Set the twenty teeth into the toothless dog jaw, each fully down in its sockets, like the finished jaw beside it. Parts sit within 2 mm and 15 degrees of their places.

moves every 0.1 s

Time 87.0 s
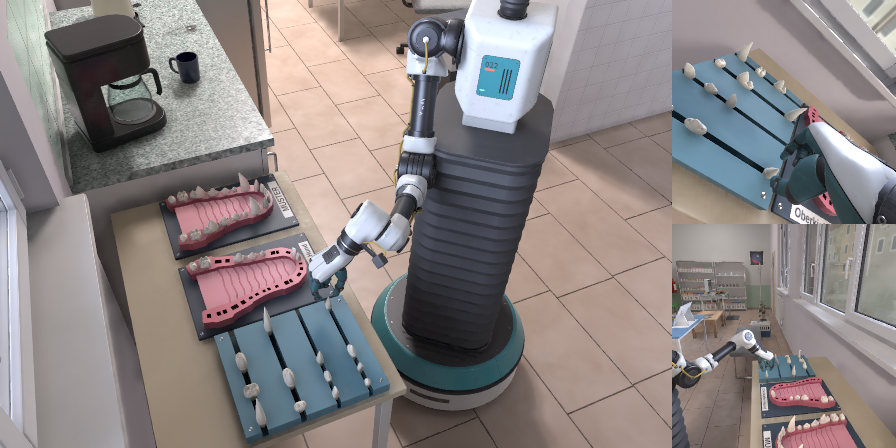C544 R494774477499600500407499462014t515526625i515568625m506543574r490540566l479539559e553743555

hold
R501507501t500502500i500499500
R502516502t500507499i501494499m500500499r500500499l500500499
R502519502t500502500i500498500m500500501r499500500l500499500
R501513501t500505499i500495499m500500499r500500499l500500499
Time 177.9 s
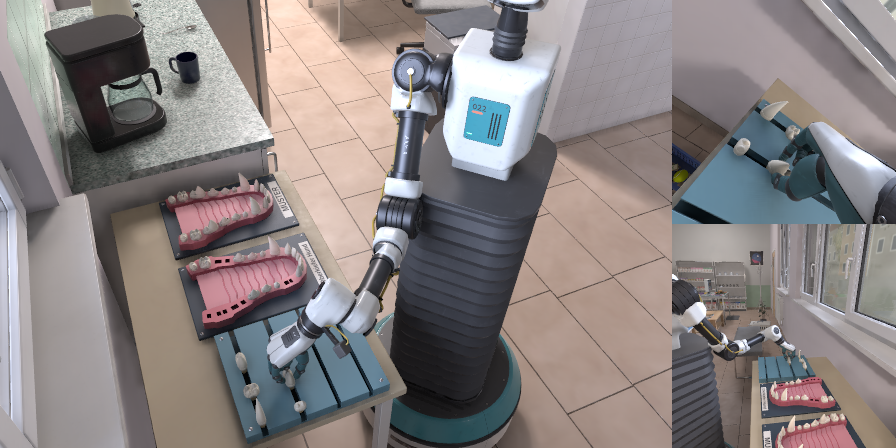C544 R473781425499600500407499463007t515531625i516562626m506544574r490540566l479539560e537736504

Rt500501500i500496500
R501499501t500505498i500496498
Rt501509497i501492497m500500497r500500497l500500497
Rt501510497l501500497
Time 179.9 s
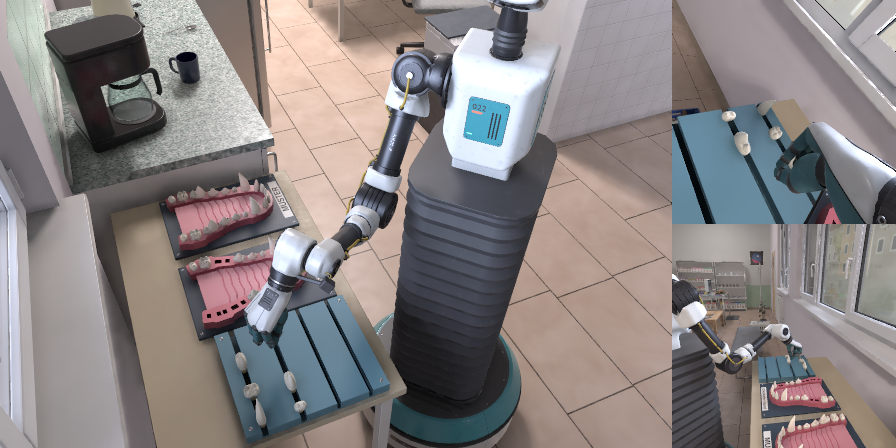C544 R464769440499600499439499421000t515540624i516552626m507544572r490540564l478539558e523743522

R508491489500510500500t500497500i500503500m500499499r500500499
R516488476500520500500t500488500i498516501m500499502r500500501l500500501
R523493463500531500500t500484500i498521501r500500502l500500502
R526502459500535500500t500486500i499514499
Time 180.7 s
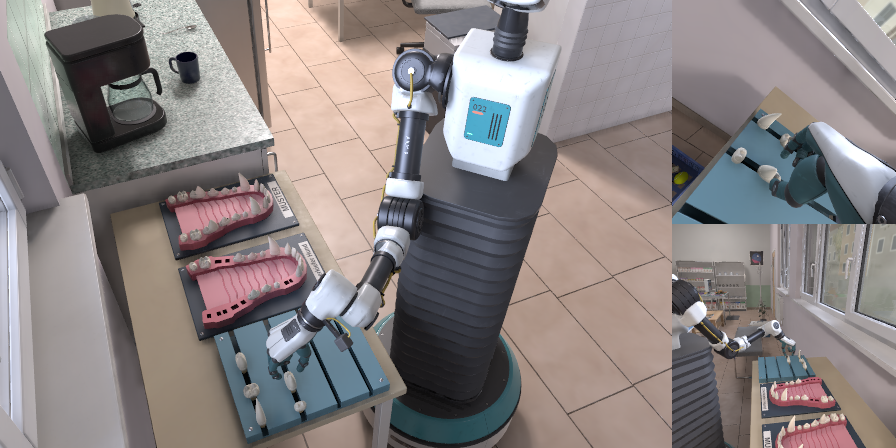C544 R473773424498600499407498463019t515523624i515571626m507543574r490540566l479539560e537735502

hold
hold
hold
R502498500
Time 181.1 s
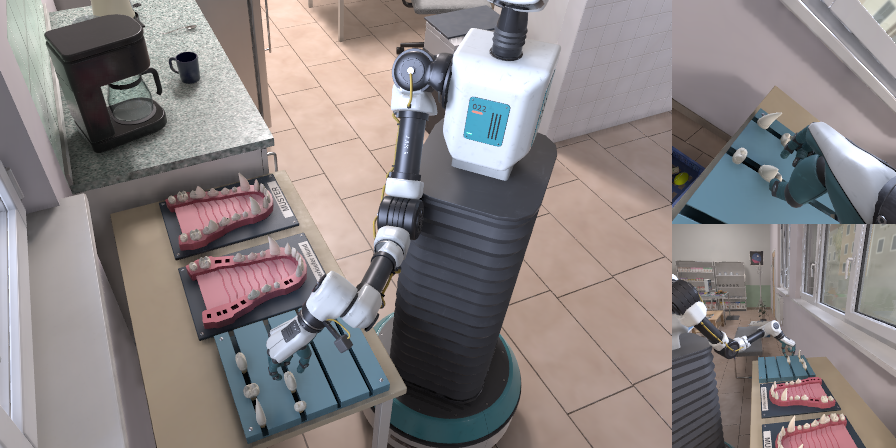C544 R473773423499600499407499463019t515523624i515571626m507543574r490540566l479539560e537735502

hold
hold
R501507500t500503500i500497500
R502515500t500504499i500496499
R502519500t501509498i501492498m500500498r500500498l500500498
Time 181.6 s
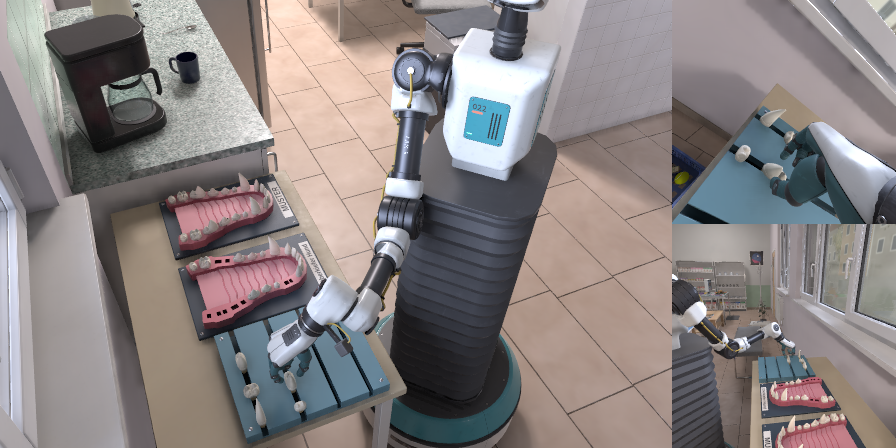C544 R474777423499600499407499463015t515526624i515568625m507543574r490540566l479539559e537735502

R501513500t500502500i500498500m500501500r499500500l500500499
R501507500t500504499i500496499m500501499r500500499l500500499
Rt499501501i499499501m499500502r500500501l500500501
R501500500i500498501r500500501
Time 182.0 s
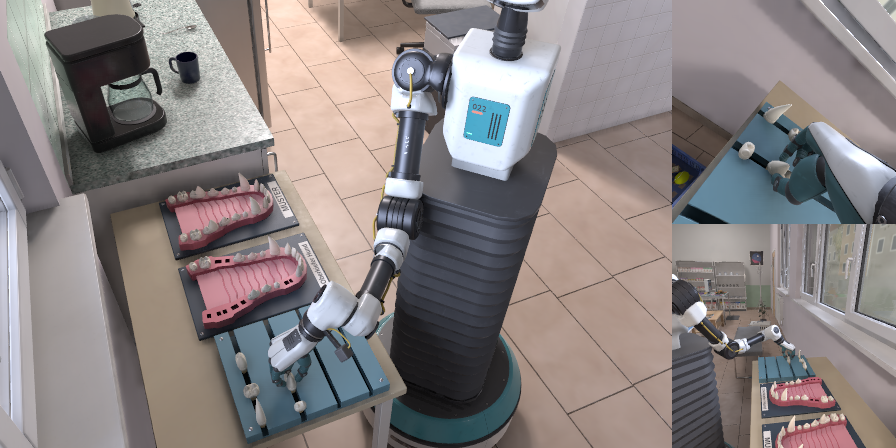C544 R474781423499600499407499463009t515530624i515564625m506543573r490540565l479539559e537735502

Rt500501501i500498501
R501499500t500504500i500495500
Rt500505500i500494500
Rt500499500i500496500
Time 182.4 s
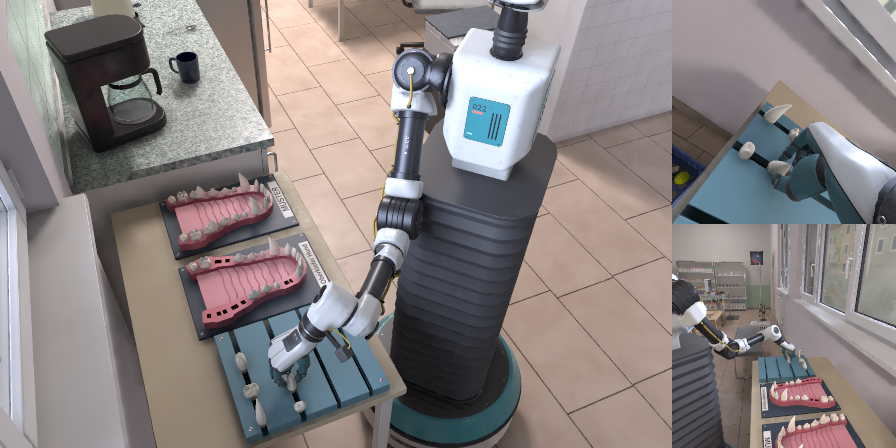C544 R473781423499600499407499463007t515531625i515561626m506543574r490540566l478539559e537735502

Rt501504498i501495498m500500499
Rt501509497i501492497m500500497r500500497l501500498
Rt501511497
R501495501m500500497r500500497l501501497
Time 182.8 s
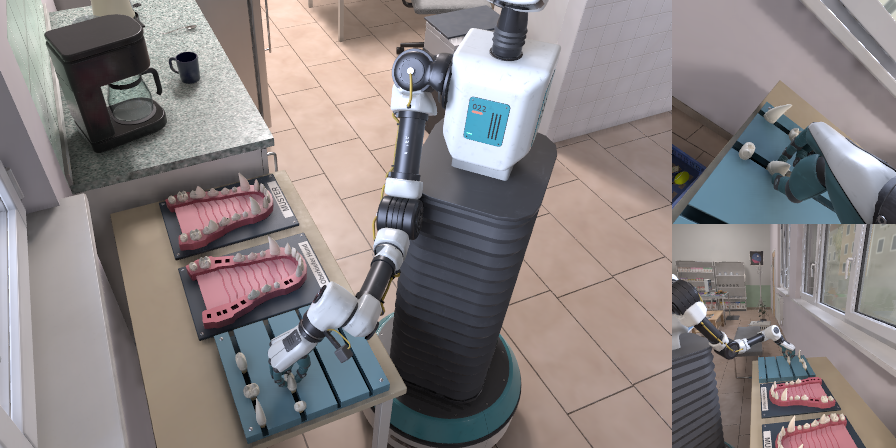C544 R473781423499600499407499463006t515531624i516560625m506543572r490540563l479539557e537735502

R501491501m500500497r500500497
R501479502500498500500t501509498m500500497r500500497l501500498
R499469505500494500500i501492497m500500497r500500497l500500498
R490470518500482500500
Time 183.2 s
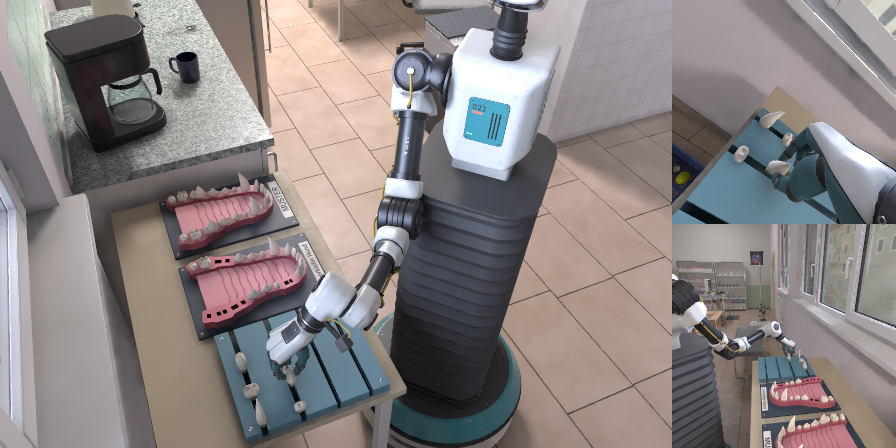C544 R473773424499600499409499458006t515531624i516560625m506544568r490540560l479540554e537735503

R481479533501469500500m500500497r500501497l500500498
R475490543501460501500
R473494544500457501500m500500497r500501498l500501498
R474498544500457500500
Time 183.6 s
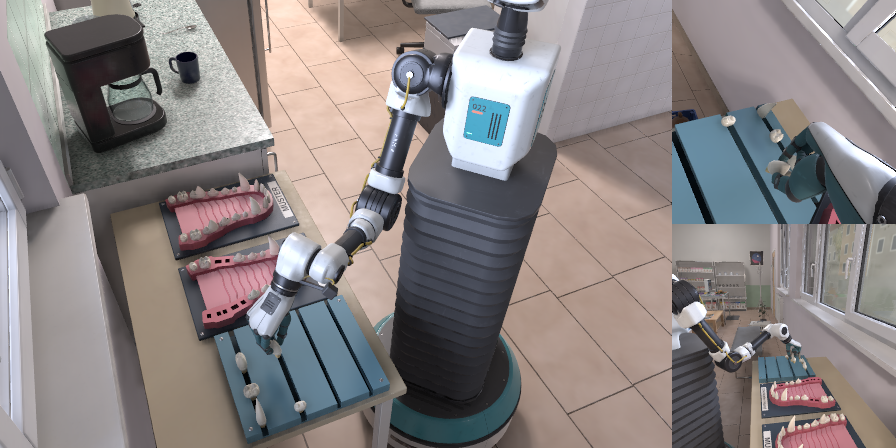C544 R463770440499600499441499419006t515531624i516560625m506544565r490541557l479540552e525742519

R475498542500458500500m500501497r499501499
R476498542500457500500
R475498543500457500500r500501499l500501499
R474498544500457499500
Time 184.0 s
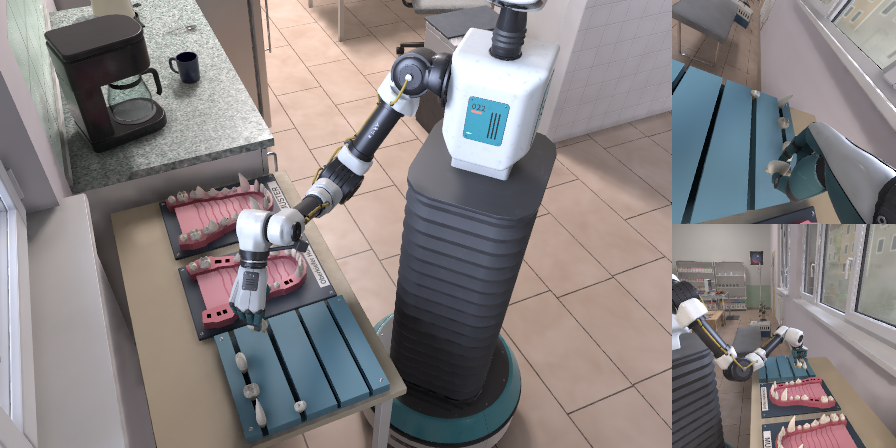C544 R454770456499600499495499400006t515531624i516560625m506545563r490542556l478541551e503739541

R473498545500457499500
R473499544500457499500
R473500543500459500500
R478504535500468500500
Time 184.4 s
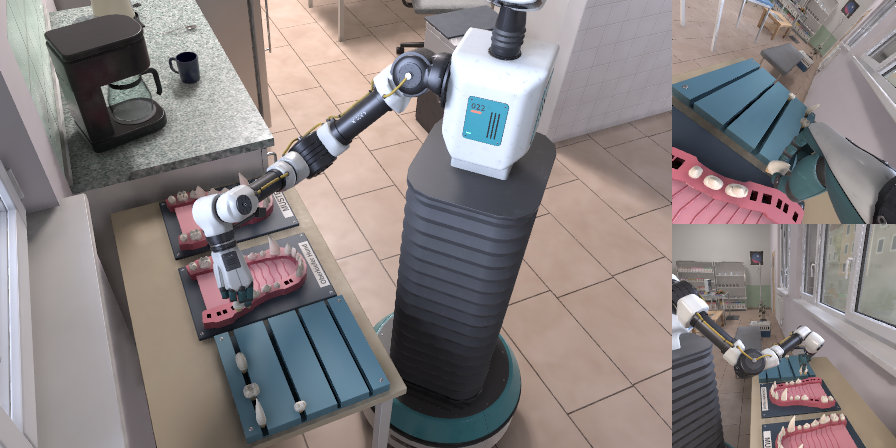C544 R444770473500600499548499413006t515531624i516560625m506545563r490542556l478542551e486726550

R484508526500480499500
R492508515500490499500
R496504509
hold
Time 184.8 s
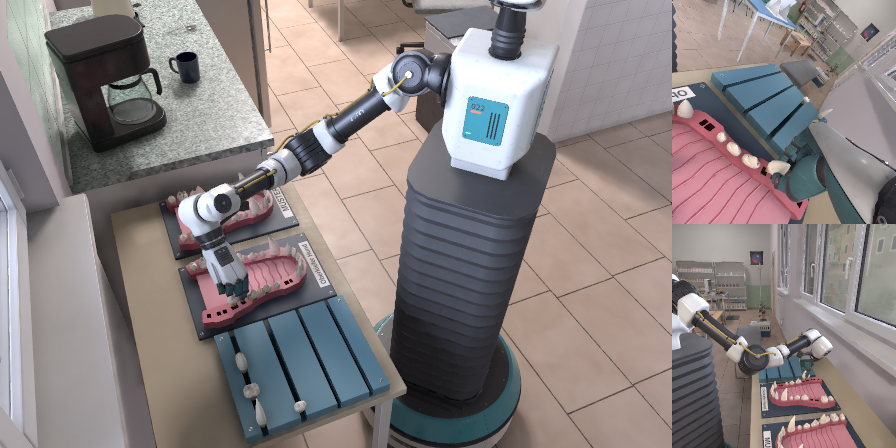C544 R440773478501600498560498420006t515531624i516560625m506545563r490542556l478542551e483722548

R501499502501500501500
hold
hold
R501498500500500500500
hold
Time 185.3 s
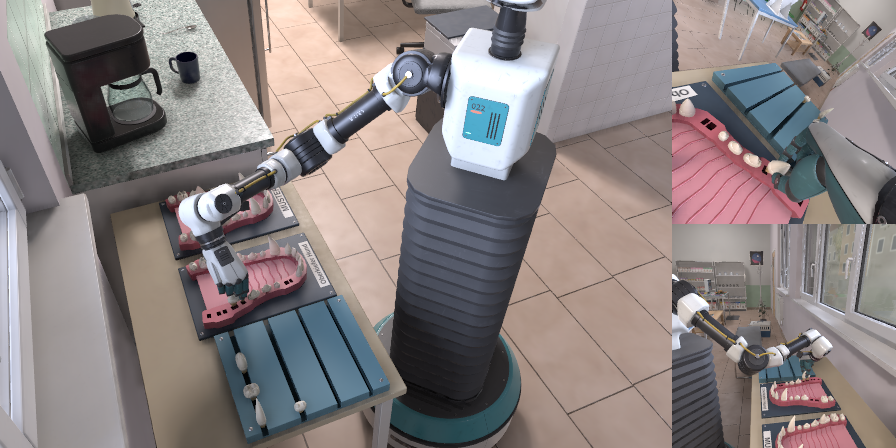C544 R440773478501600499560499420006t515531624i516560625m506545563r490542556l478542551e483722548

hold
hold
R502499500499500500500
R503500501497500501500
R503501501496500502500
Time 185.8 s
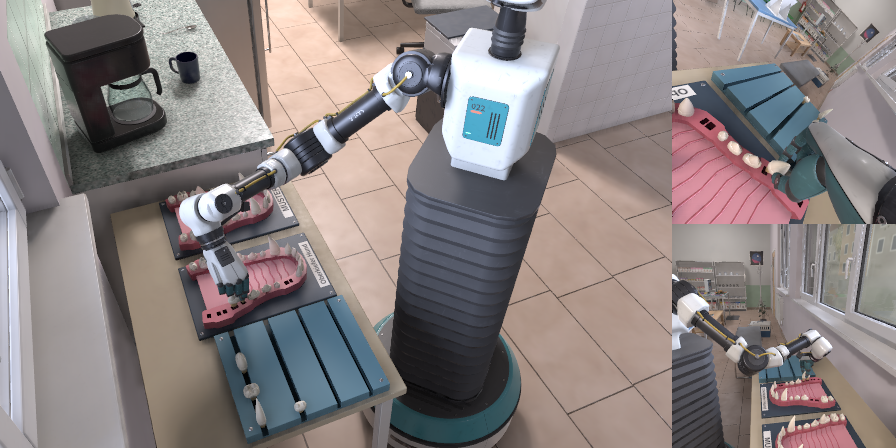C544 R441773478500600497560497420006t515531624i516560625m506545563r490542556l478542551e483722549

R502502501
R502503500
R501504500
R501505500
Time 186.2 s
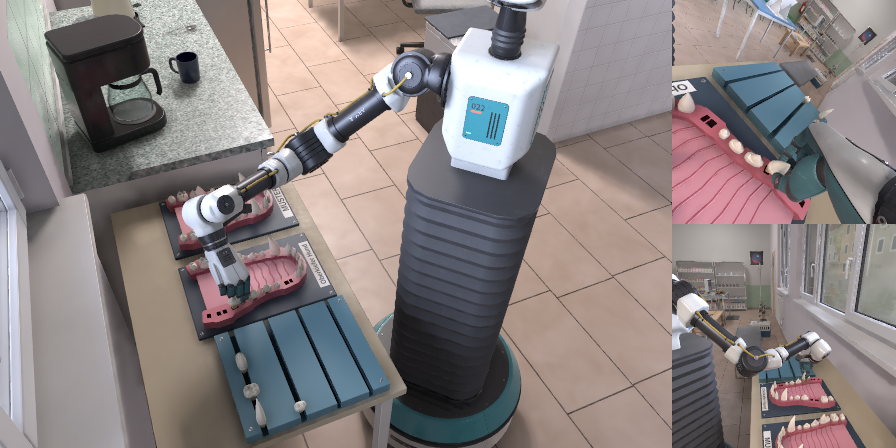C544 R441775478499600495560497420006t515531624i516560625m506545563r490542556l478542551e483723551

R501505500
R502505500
R502504500
R502504500
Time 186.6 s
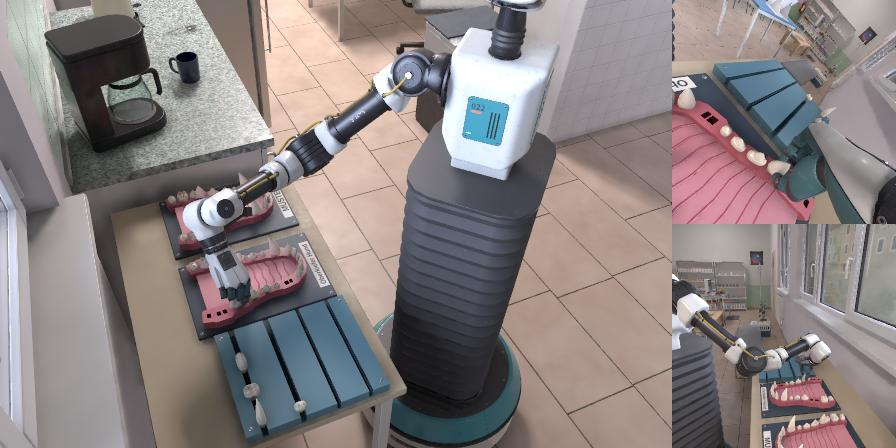C544 R441778478499600495560497420006t515531624i516560625m506545563r490542556l478542551e484724550

R501504500
R501503500
hold
hold
R502498501t500507498i501493498r499501500
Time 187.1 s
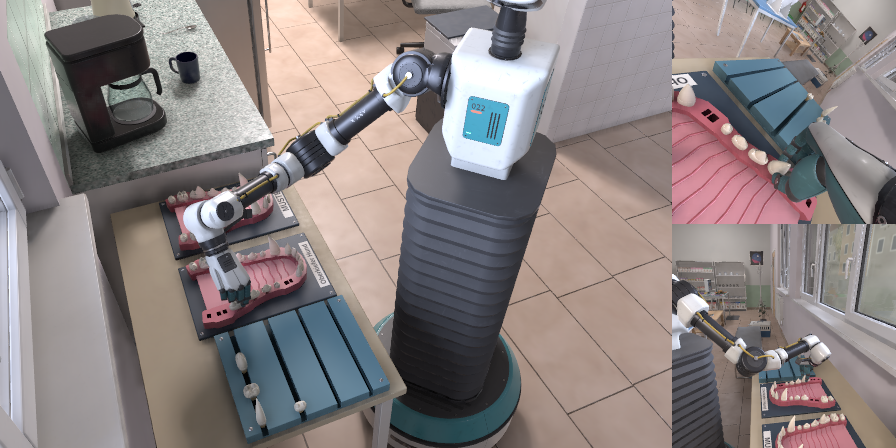C544 R441779478499600495560497420006t515531624i516560625m506545563r490542556l478542551e484724549

Rt500503499i500497499r500501500
R501497500t500499500i500501500r500499500
R501497500t501497500i500503500r500499500
R501495500t501495500i500504500
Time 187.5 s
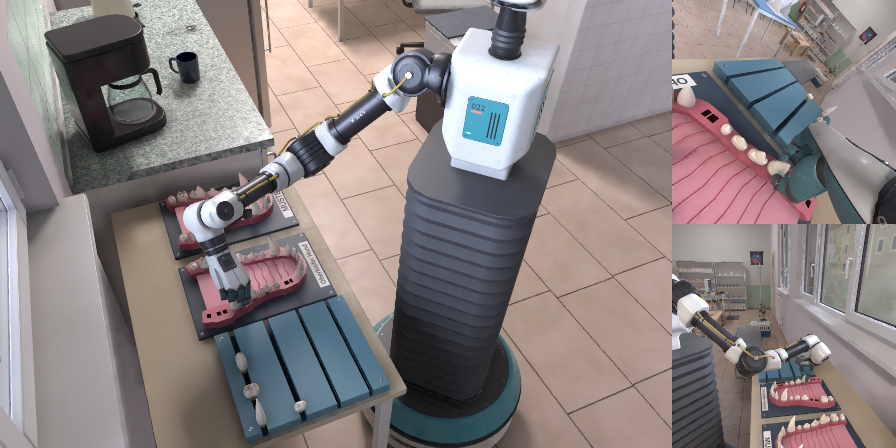C544 R441779478499600495560497420010t515529624i516563625m506545563r490542556l478542551e484724549

R502491500500501500500t500496500i500504500
R502480500500504499500i500504500m500499503r500500502l500499502
R502471497501509499500t500496500i500505500m500500504r500499504l500499503
R502470488501520498500t500497500i500505500m500500506l501497504
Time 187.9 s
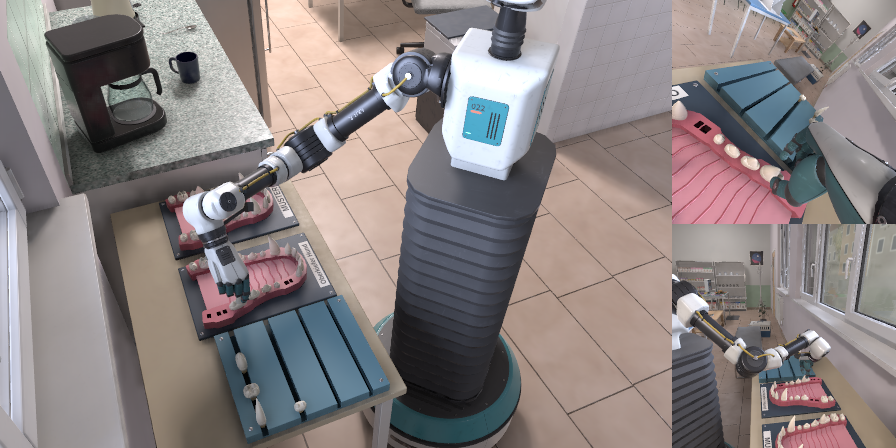C544 R441772477500600496553497416017t515524624i516569625m506544566r490541559l478541553e483723552

R504477478502532497500m500500506r500499506l501499505
R505485470502540496500m500500506
R506490466501542495500m500500502r500500504l500500503
R505494464500542495500m500500502
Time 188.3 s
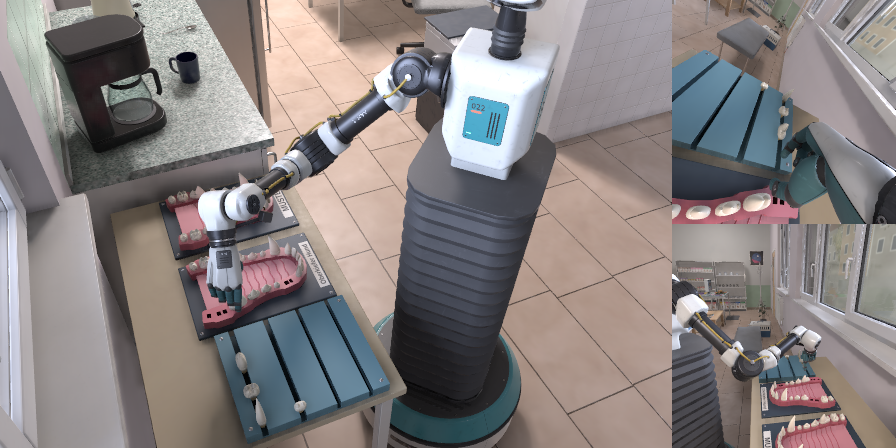C544 R442767466504600498505497400020t515523624i516571625m506544572r490540565l478539558e486726553

R505496465500541495500m500500502r500500502l500500501
R505498465499541496500l501500501
R506498465499542496500
R506499466498542496500m500500501
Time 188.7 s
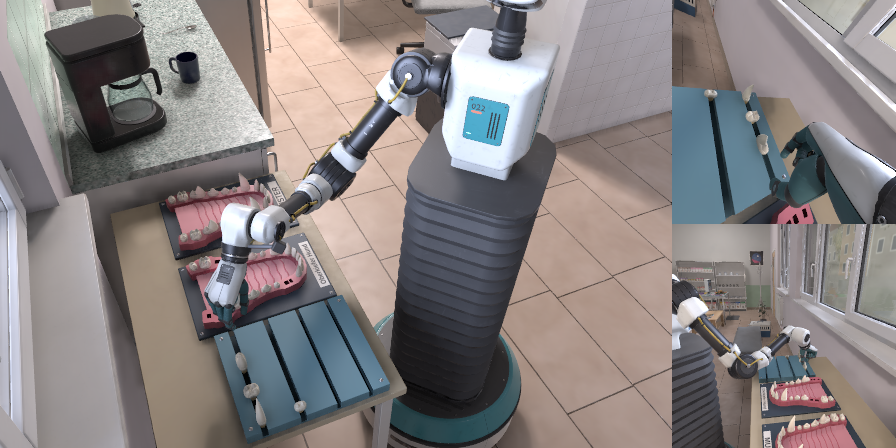C544 R444766452508599493452498412020t515523624i516571625m506544574r490540566l479539559e497735541

R506500465498542496500
R506503467497542496500
R506506468497540497500
R506513475498532498500
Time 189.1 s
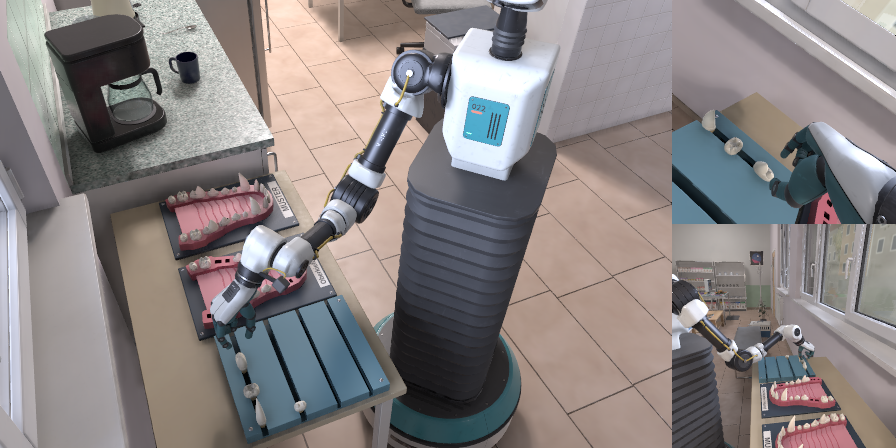C544 R445768439507599485413499450020t515523624i516571625m506544574r490540566l479539559e511738522

R505517484499520499500
R503515493500511500500
R501507497
R501501499500502500500
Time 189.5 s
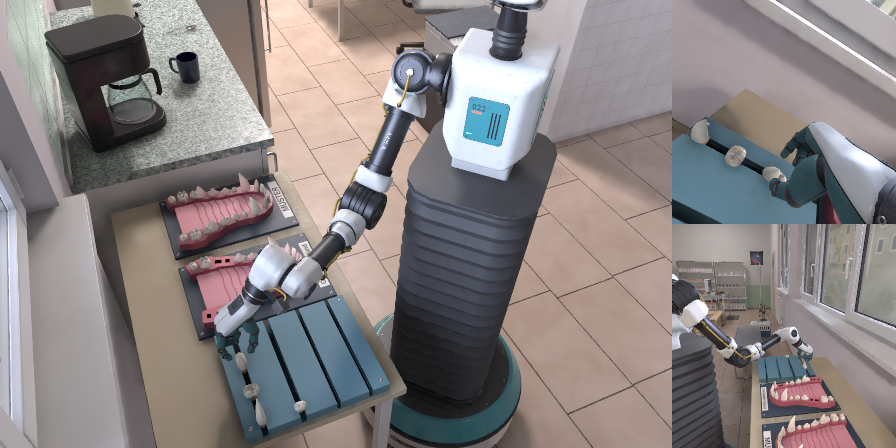C544 R446773436505599484407499463020t515523624i516571625m506544574r490540566l479539559e516737516

hold
hold
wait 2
R501507501t500502500i500499500
R501515501t500506499i500494499m500500498r500500498l500500499
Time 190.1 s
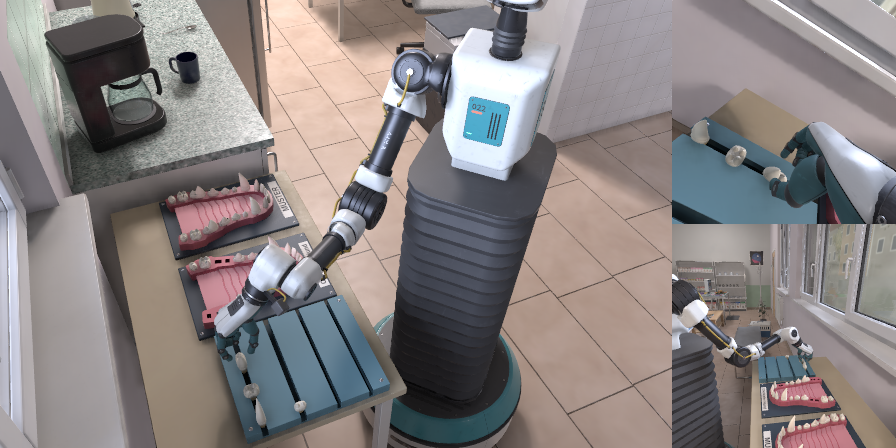C544 R446774436505598483407499463019t515523624i516571625m506544574r490540566l479539559e516737515

R501519501t500501500i500499500m500499500r499500500l500500501
R501513500t500504499i500496499m500500499r500500499l500500499
R501507500t500502501i499497501m500500501r500500501l500500501
R501502501
